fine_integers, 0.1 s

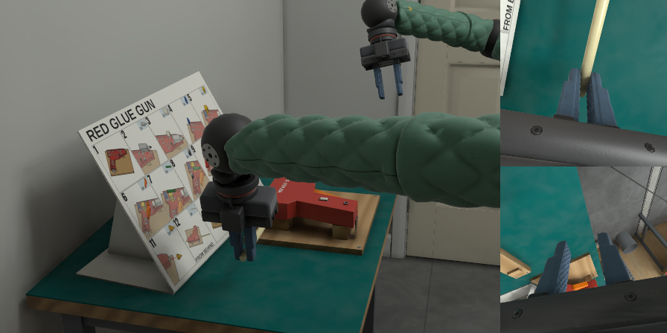R 509 -325 155, -15 53 -83, -96 13 26, 32. L 755 337 62, -3 -23 -97, -99 13 0, 9. Base. Camera 574 1326 594, 16 -92 -36, -99 -16 -3
50889,-32499,15493,-17671,21832,7788,3219,75533,33724,6198,19482,-22264,2352,948,0,0,0

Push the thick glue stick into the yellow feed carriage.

50885,-32507,15491,-17672,21832,7789,3219,75216,31721,6151,19482,-22268,2346,46,-1,6,0
